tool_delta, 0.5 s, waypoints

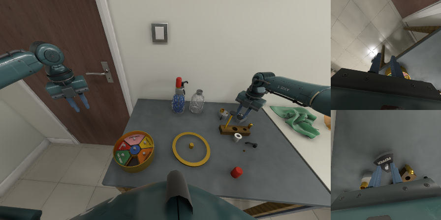R 416 444 452, 0 100 0, 60 0 -80, 26. L -349 316 366, 0 100 0, 85 0 53, 26. Base. Camera 1206, 0 67 74, 100 0 0

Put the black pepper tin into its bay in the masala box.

R500501501500500500476 L500500500 B500500500
